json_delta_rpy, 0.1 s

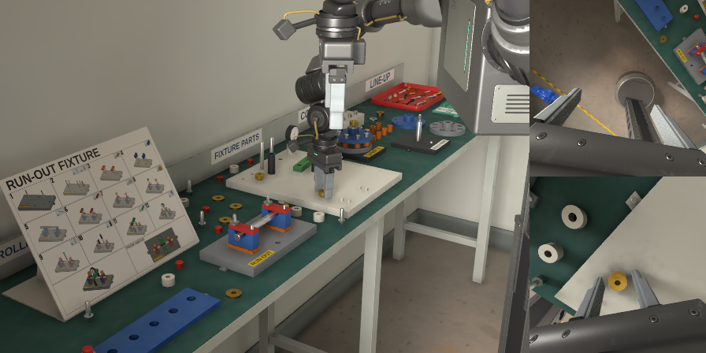R 370 -358 17, 0 0 -100, 41 -91 0, 44. L 400 330 442, 0 0 -100, 0 -100 0, 110. Base. Camera 486 1482 781, 2 -93 -37, -100 -2 0

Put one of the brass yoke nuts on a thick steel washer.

{}
